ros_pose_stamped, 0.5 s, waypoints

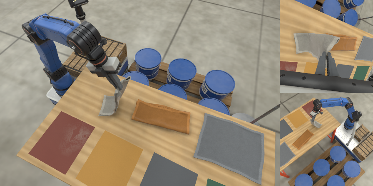R 450 676 1066, -5 34 -94, -11 93 35, 6. Camera 801 931 1711, -48 -20 -86, -40 92 1
pose: {position: {x: 0.4505, y: 0.6761, z: 1.0657}, orientation: {x: 0.060, y: -0.982, z: -0.176, w: 0.015}}
gripper: {position: 0.0065}

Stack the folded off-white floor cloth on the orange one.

pose: {position: {x: 0.4256, y: 0.7590, z: 1.1158}, orientation: {x: 0.068, y: -0.969, z: -0.236, w: 0.018}}
gripper: {position: 0.0056}
